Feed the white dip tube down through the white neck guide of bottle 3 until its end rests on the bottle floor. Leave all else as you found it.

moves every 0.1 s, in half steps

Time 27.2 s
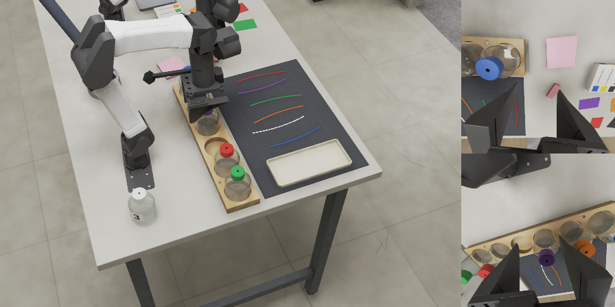C552 R474752480499600500476500597075 L474753539499600500477499597075

hold
R512490506502498499500
R531476516502494496460
R551452528502490490460
R563430536504484486460
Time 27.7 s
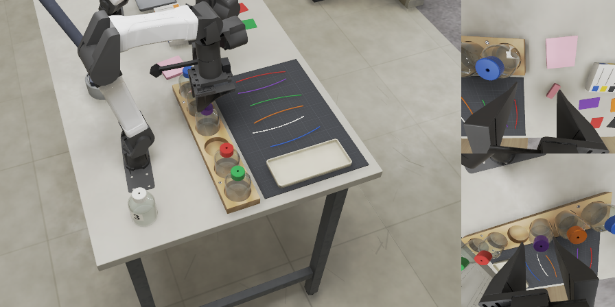C552 R481746483503600501472500596043 L474753539499600500477499597075

R576432536501478492465
R592458528497474503500
R600504512492476512500
R598546497491480518500
R591572485491488520500
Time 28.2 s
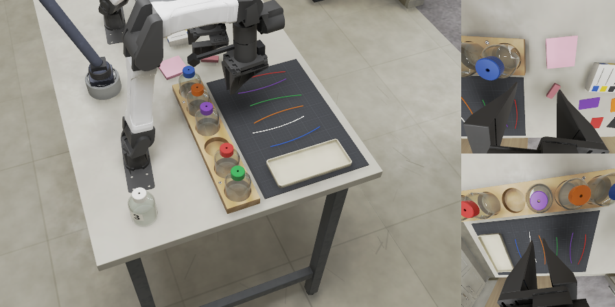C552 R504744488498600498455501589019 L474753539499600500477499597075

R585586477494492518500
R582588480497496513500
R585586485499500508500
R591576498503502500500
R593562512504504492500
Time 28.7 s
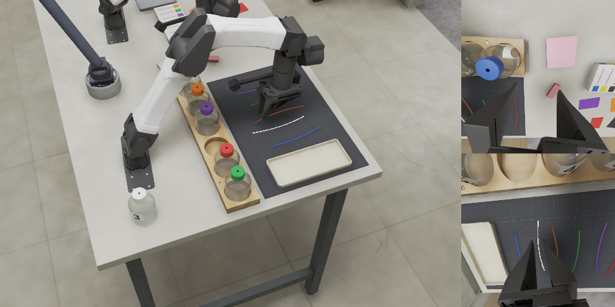C552 R525763485491600496454499589019 L474753539499600500477499597075

R579544518504502489500
R562532516504500489500
R539522510
hold
hold
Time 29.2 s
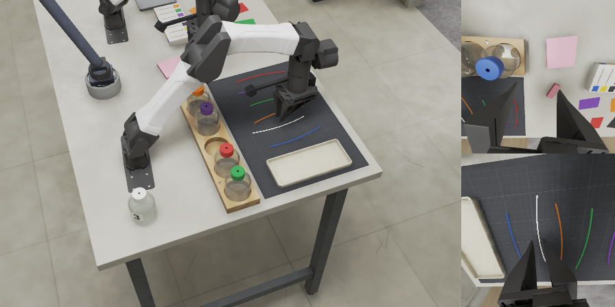C552 R535769488497600498454500589019 L474753539499600500477499597075

R504504499
hold
R508508501
R518514506501500502500
R529522510504500502500
R533524512504500502500
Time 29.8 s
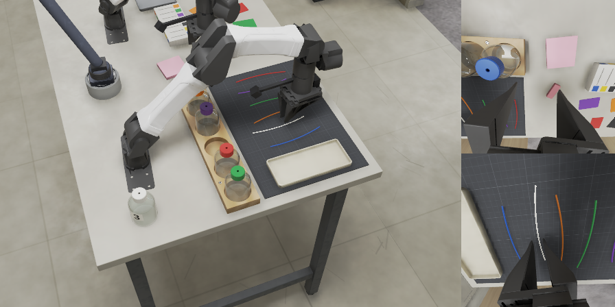C552 R539771490497600500454499589019 L474753539499600500477499597075

R527528511504500502500
R519528505
R508526504
R504524502
R504518499
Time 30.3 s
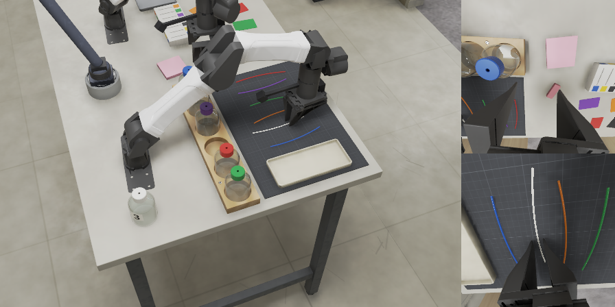C552 R543777491496600501454498589019 L474753539499600500477499597075

hold
hold
R497508500501500502488
hold
hold
hold
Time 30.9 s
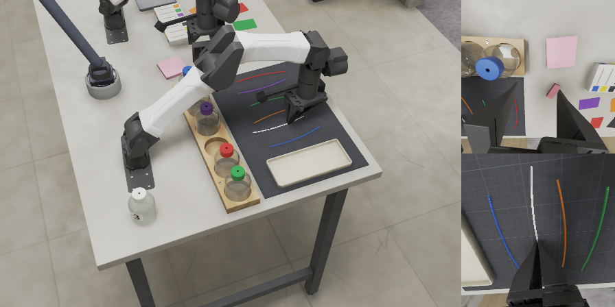C552 R543777491497600502455497589003 L474753539499600500477499597075

R500510497500498503497
hold
R500508497498500501506
hold
hold
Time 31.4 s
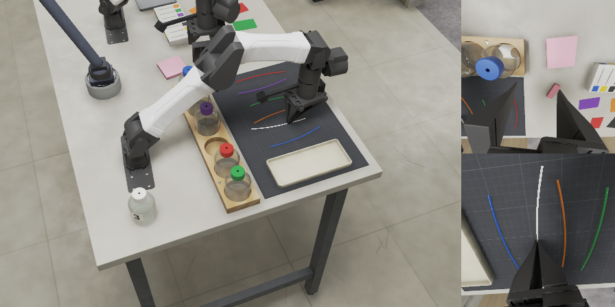C552 R543777491496600502454497589003 L474753539499600500477499597075

hold
hold
hold
hold
R496494495 L504492502499500498500
